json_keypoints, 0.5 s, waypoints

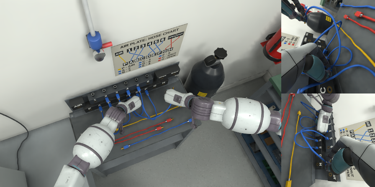R 721 -205 960, 49 -34 -81, 62 78 5, 0, tips 17 47 152, 25 75 155, 8 56 79. L 819 4 827, 59 1 -80, -10 99 -6, 0, tips 20 -44 153, 25 -73 155, 9 -55 77. Base. Camera 348 153 2059, 36 -17 -92, -37 -93 2
{"right": {"points": [662.2, -164.6, 1057.1, 714.3, -213.0, 959.9, 726.8, -197.4, 960.9], "thumb": [17.4, 47.0, 152.4], "index": [25.0, 75.0, 155.3], "middle": [8.4, 56.1, 78.5]}, "left": {"points": [747.3, 3.2, 923.1, 817.6, 13.9, 826.0, 819.5, -5.9, 827.2], "thumb": [20.4, -44.4, 153.2], "index": [25.0, -73.0, 154.6], "middle": [8.9, -55.4, 77.4]}, "base": [0.0, 0.0, 0.000]}

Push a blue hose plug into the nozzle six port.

{"right": {"points": [665.2, -164.8, 1055.0, 717.0, -213.1, 957.6, 729.5, -197.5, 958.5], "thumb": [27.8, 83.1, 135.3], "index": [31.0, 36.6, 136.4], "middle": [8.4, 56.3, 78.6]}, "left": {"points": [748.3, 4.1, 921.2, 818.5, 15.0, 824.0, 820.5, -4.9, 825.2], "thumb": [25.5, -82.6, 135.8], "index": [31.0, -36.6, 137.0], "middle": [8.8, -55.6, 78.3]}, "base": [0.6, 0.0, 0.000]}
